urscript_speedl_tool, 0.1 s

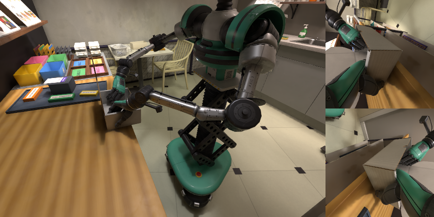R -289 447 740, -68 72 -16, 44 23 -87, 4, tips 14 39 123, 17 58 124, 5 57 124, -12 53 120, -28 58 109. L -206 441 521, -57 75 -35, 40 -13 -91, 3, tips 16 -41 123, 21 -60 124, 4 -59 124, -12 -58 121, -27 -60 109. Base. Camera 1291, 0 57 82, 100 0 0

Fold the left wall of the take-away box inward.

speedl(in_tool([0.000, 0.000, 0.000, 0.00, 0.00, 0.00]), a=5) # right
rq_move(255) # right
set_thumb([0.000, 0.000, 0.000]) # right
set_index([0.000, 0.000, 0.000]) # right
set_middle([0.000, 0.000, 0.000]) # right
set_ring([0.000, 0.000, 0.000]) # right
set_little([0.000, 0.000, 0.000]) # right
speedl(in_tool([0.000, 0.000, 0.000, 0.00, 0.00, 0.00]), a=5) # left
rq_move(255) # left
set_thumb([-0.014, 0.020, 0.026]) # left
set_index([-0.003, -0.012, 0.015]) # left
set_middle([0.000, 0.000, 0.000]) # left
set_ring([0.000, 0.000, 0.000]) # left
set_little([-0.001, 0.018, 0.000]) # left
set_base([0.000, 0.000, 0.00])
